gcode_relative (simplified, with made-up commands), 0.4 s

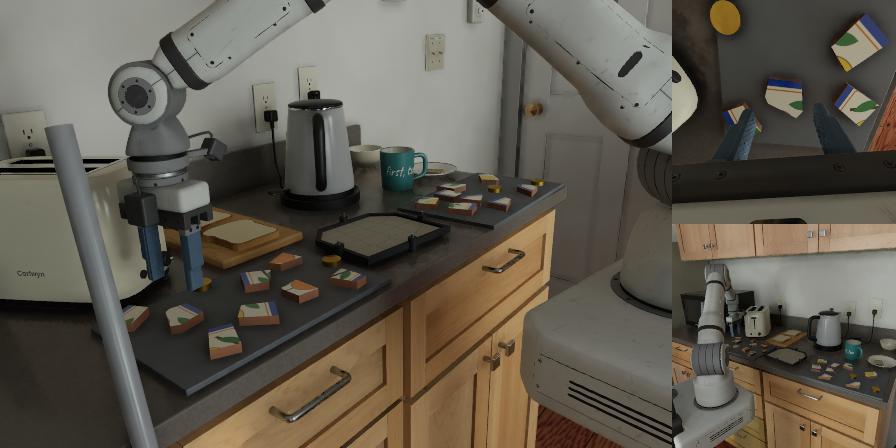R 473 480 76, 0 0 -100, -94 -34 0, 57. Base. Camera -167 722 351, 75 -59 -32, -63 -78 -4

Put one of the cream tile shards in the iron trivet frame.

G91 G1 X0.1 Y0.5 Z-5.2
